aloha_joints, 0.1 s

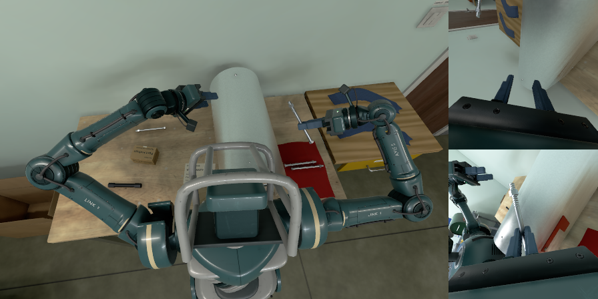R joints 98 94 -58 116 -33 78 2, 318 -268 1163, 25 82 -51, 67 -53 -52, 8. L joints 137 46 -95 112 115 -49 82, 419 29 1216, 48 -69 -55, 10 66 -74, 40. Torso joints 305. Base. Camera -54 28 1728, 48 -5 -87, -11 -99 -1
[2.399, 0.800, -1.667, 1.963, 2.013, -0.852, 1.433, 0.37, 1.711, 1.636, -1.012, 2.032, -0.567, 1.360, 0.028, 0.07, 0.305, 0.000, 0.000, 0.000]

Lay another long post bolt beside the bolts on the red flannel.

[2.391, 0.853, -1.728, 1.880, 2.027, -0.943, 1.425, 0.37, 1.694, 1.675, -1.039, 1.911, -0.588, 1.602, -0.241, 0.00, 0.304, 0.000, 0.000, 0.000]
